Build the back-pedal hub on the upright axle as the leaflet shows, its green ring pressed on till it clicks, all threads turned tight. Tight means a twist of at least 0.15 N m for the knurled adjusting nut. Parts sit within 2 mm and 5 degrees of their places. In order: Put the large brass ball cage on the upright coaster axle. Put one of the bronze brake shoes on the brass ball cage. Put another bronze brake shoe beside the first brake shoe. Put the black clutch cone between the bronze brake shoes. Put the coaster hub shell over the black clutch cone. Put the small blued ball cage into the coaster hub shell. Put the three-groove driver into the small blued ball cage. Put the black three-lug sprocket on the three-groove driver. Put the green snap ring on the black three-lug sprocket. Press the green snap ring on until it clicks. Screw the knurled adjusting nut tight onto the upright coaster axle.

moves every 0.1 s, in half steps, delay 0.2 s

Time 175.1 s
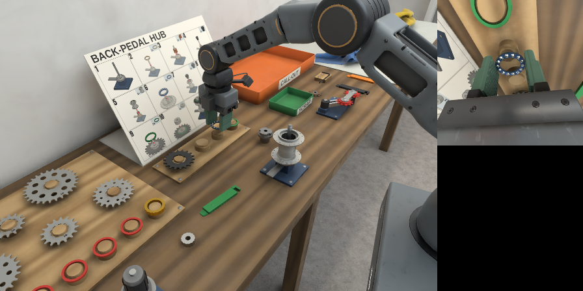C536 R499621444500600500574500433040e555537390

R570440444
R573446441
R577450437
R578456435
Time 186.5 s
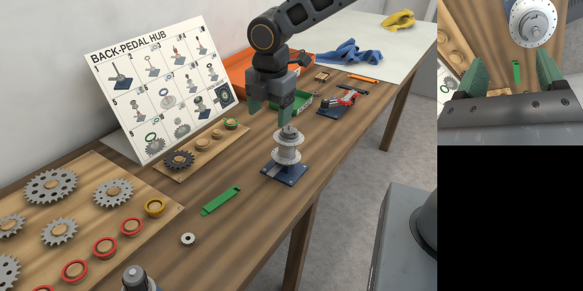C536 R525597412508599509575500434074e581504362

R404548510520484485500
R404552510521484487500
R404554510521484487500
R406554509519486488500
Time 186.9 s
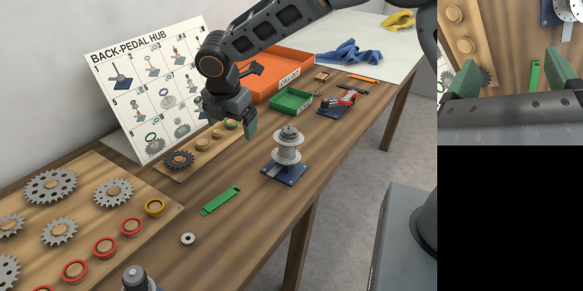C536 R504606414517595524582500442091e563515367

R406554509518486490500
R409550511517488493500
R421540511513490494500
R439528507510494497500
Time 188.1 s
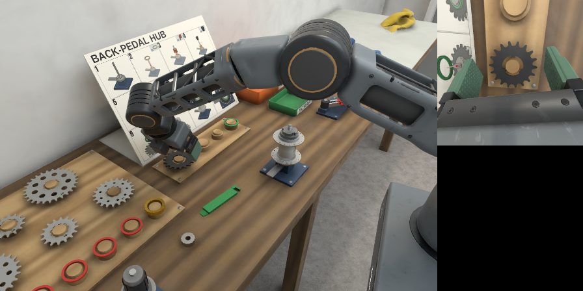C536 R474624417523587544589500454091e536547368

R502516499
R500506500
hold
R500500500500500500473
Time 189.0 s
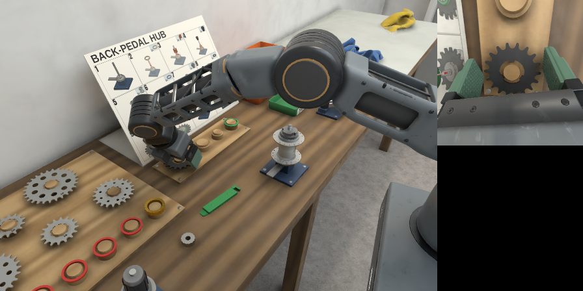C536 R474629417524587544588500452088e535551369

R500496500
R502476499
R510452499
R533432498
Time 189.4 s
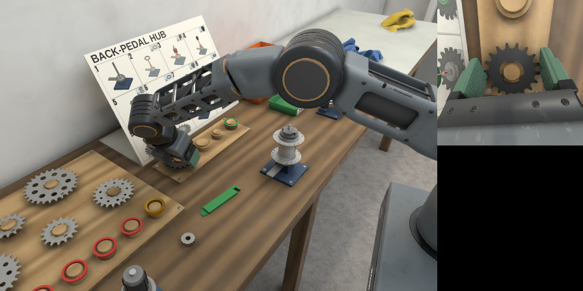C536 R474629417524586544588500452078e535551369

R559426496
R582426494
R595434495
R603442494499500498500
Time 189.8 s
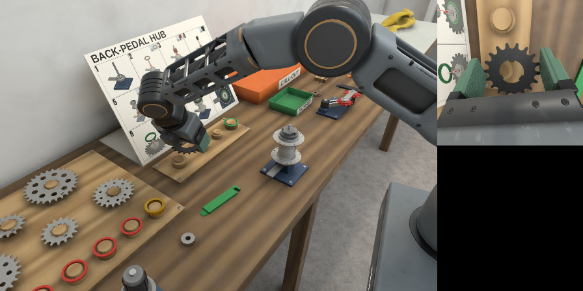C536 R483615416523587544588501453078e541538368

R605448493
R607454493
R607460493
R609466492
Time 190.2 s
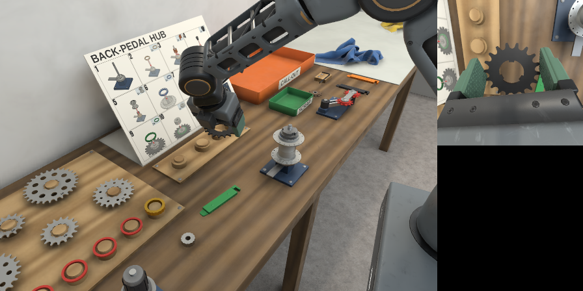C536 R504603415523587544588500453078e557518364

R611472492
R613484493500500500500
R605500493
R576522494
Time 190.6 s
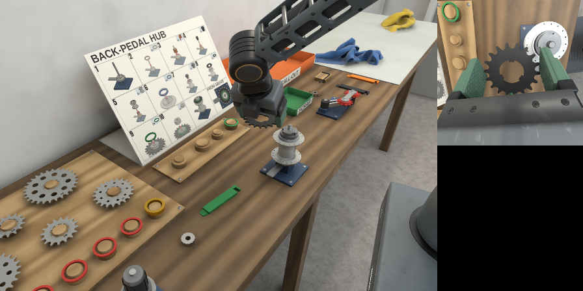C536 R524597414523587544588500453078e574506359

R541536497499500498500
R515528500
hold
hold
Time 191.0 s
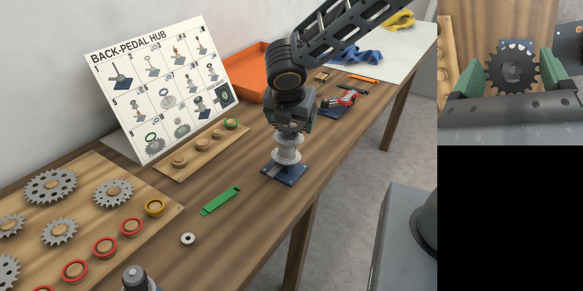C536 R541602413523587544588500453078e583503357

hold
R500504500509500495500
R499508498518500490500
R499508498516500491500
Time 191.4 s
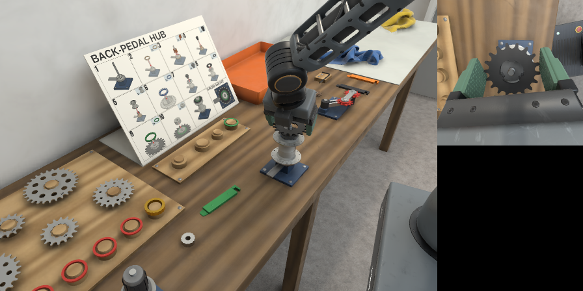C536 R541602413524586545588500453078e583503357

R500506500
R504504501
hold
R499504503
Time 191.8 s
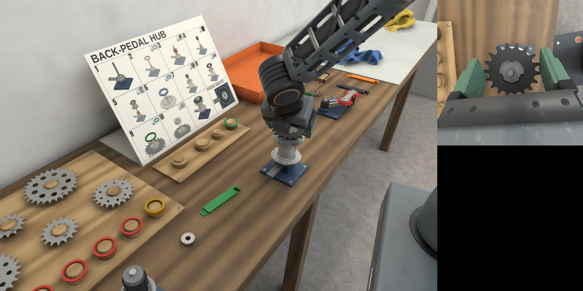C536 R541604413527581552588500453078e580504357

R496504506
R496504506498500501500
R499502503497500503500
R503500501495500504500
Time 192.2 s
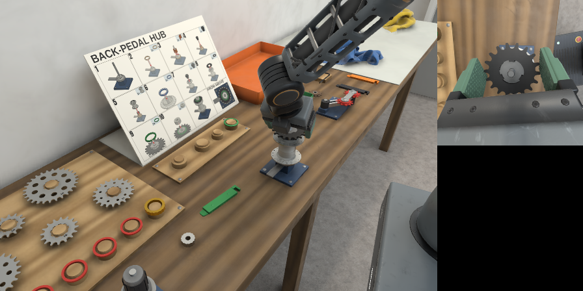C536 R541604413528581552588499453078e579504358

R504502499491500505500
R502504499491500505500
R500506500493500504500
R498510501494500502500
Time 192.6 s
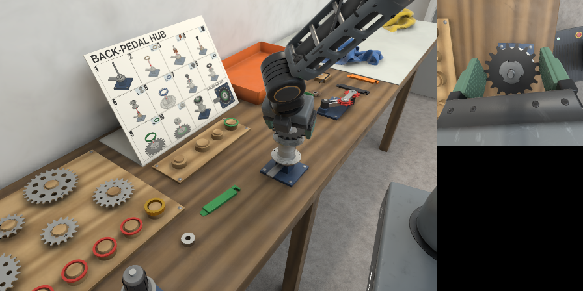C536 R541605413525584548588500453078e580504358

R500508500494500502500
R500504500
hold
hold
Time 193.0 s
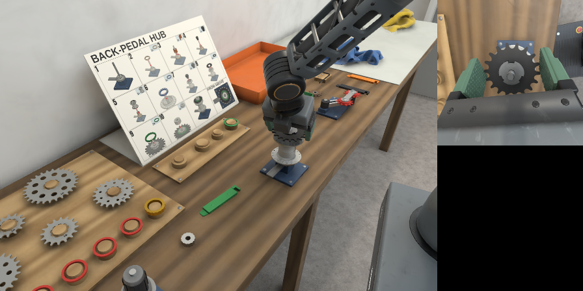C536 R541606413524586544588500453078e580504359

R500502500500500500510
R500502500500500500508
hold
hold
hold
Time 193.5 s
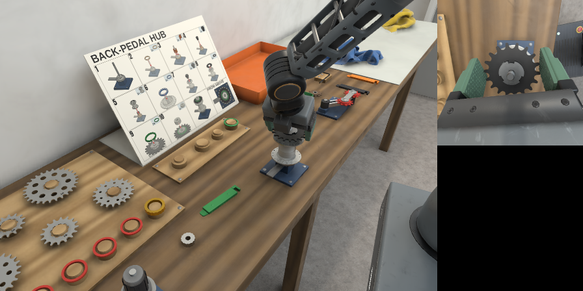C536 R541606413524586545588500453078e580504359

hold
R498488501499500503500
R497464503497500503500
R488448516495500504472
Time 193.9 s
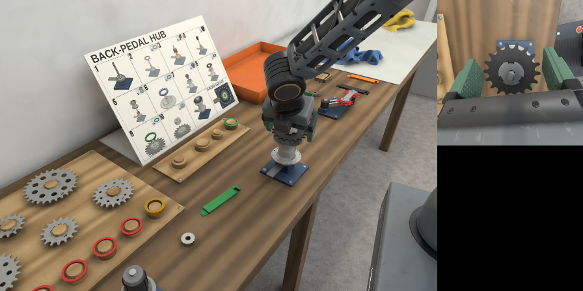C536 R541606413524586544588500453086e580504359

R474446536489500506500
R458466558485500507500
R447494572482500508500
R443518577480500511500
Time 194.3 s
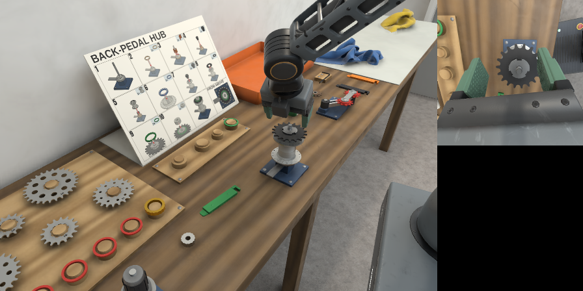C536 R538597416521589540588500453068e584503358

R443532577479500513500
R446542574479498513500
R449548571479498513500
R451552568478500511500
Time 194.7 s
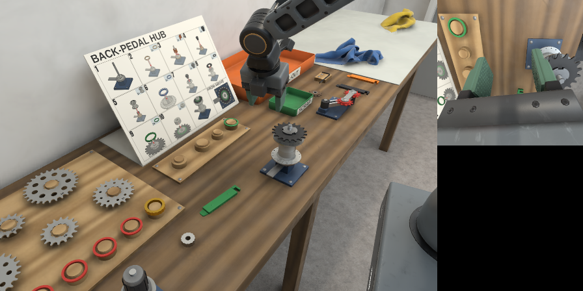C536 R527599432515595527588500453058e575509370

R451556568480500511500
R450560567480500511500
R453564563482500510500
R462560552486500509500
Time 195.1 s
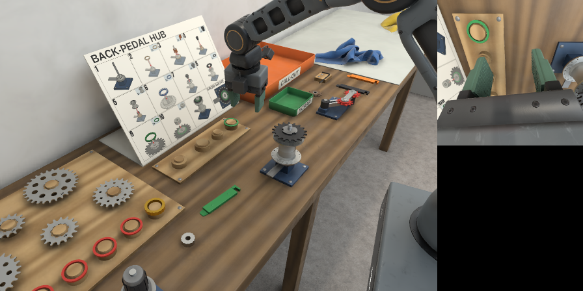C536 R516609446507599511589499454058e565523385

R474552536492500507500
R483536520
R492518509
R499504503500500500500
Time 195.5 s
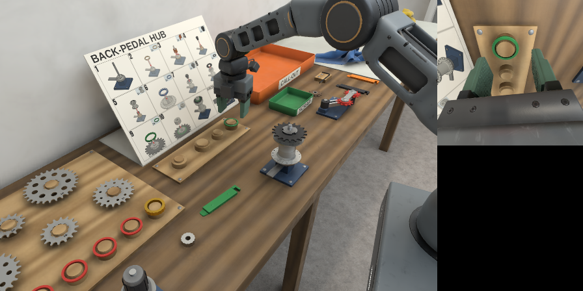C536 R509620457501600501589499454058e559541397

hold
hold
R499516498
R501530496
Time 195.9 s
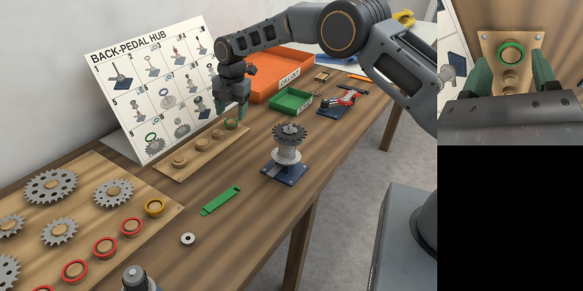C536 R507624458500600500589500454058e559544398

R501534496
R499526498
R500514500
R500506500
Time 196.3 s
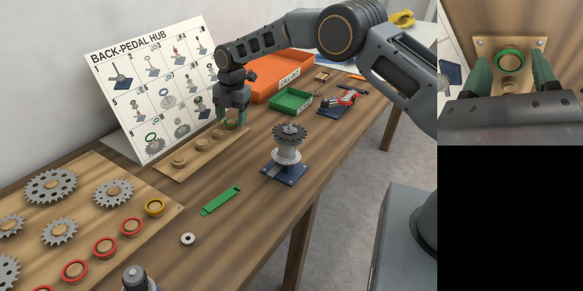C536 R508629458500600500589500454058e558545398

hold
R500500500500500500494
hold
hold
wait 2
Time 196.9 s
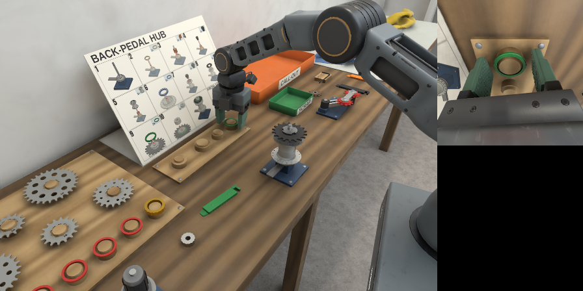C536 R507630458500600500589500454058e558546399

R500500500500500500494
hold
R500500500500500500494
hold
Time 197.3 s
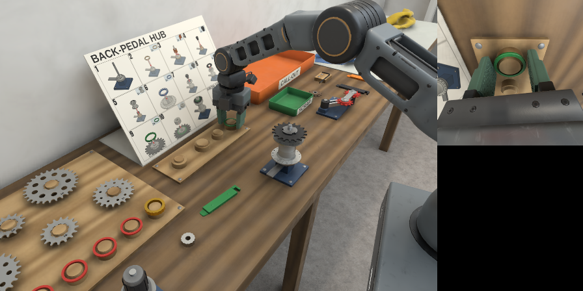C536 R507630458500600500589500454048e558546399

R500500500500500500494
hold
hold
R500496500
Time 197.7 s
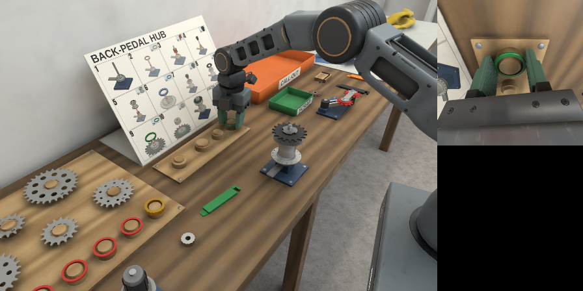C536 R507630458500600500589500454043e558546399

R500478500
R503456495
R514436479
R527428460
R538426443
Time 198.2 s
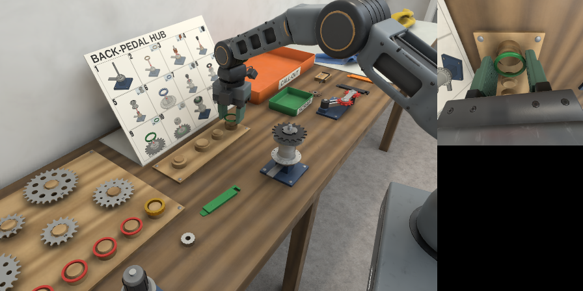C536 R508626457500600500589500454043e558544398

R546432433
R549440425
R551446423
R554452420
